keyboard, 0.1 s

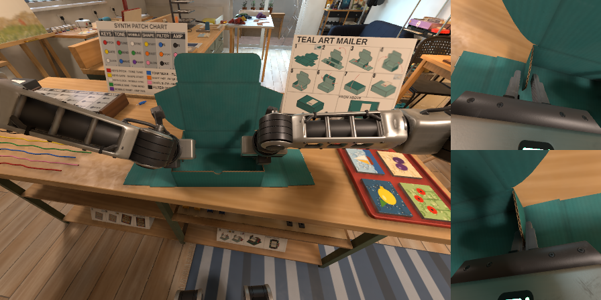R 97 383 363, 0 86 52, 100 0 1, 2. L -132 356 358, -1 71 70, 100 0 2, 23. Base. Head -3 45. Camera 401, 0 71 71, 100 0 0

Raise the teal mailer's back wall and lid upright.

R> x2 L> r3 s3 z24
